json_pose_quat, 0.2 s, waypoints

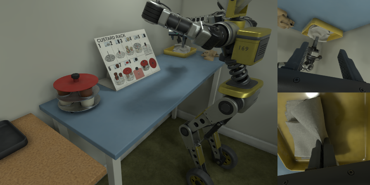R 579 -329 62, -4 22 -97, 18 -96 -23, 3. L 378 27 209, 42 -67 -62, 84 54 0, 59. Base. Camera -404 1077 463, 66 -59 -46, -66 -75 0
{"right": {"position": [0.579, -0.329, 0.062], "rotation": [0.115, -0.989, -0.092, 0.011], "gripper": 0.003}, "left": {"position": [0.378, 0.027, 0.209], "rotation": [0.384, 0.432, 0.788, -0.211], "gripper": 0.059}, "base": [0.000, 0.000, 0.000]}

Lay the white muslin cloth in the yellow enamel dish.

{"right": {"position": [0.580, -0.331, 0.058], "rotation": [0.118, -0.989, -0.091, 0.014], "gripper": 0.000}}
